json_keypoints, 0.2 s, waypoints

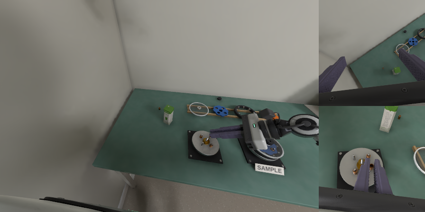R 446 -189 87, 19 72 -67, 97 -26 0, 11. L 586 184 602, 57 -31 -76, -48 -88 0, 128. Base. Camera 151 13 517, 71 11 -70, 16 -99 0
{"right": {"points": [422.5, -275.2, 166.8, 430.8, -184.8, 86.9, 460.3, -192.6, 86.9]}, "left": {"points": [517.4, 221.2, 693.2, 550.8, 118.8, 602.2, 621.5, 248.8, 602.2]}, "base": [0.0, 0.0, 0.000]}

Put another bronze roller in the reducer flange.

{"right": {"points": [422.7, -276.1, 166.9, 432.4, -186.1, 86.9, 459.1, -193.2, 86.9]}, "left": {"points": [517.4, 220.9, 693.2, 550.9, 118.5, 602.2, 621.5, 248.5, 602.2]}}
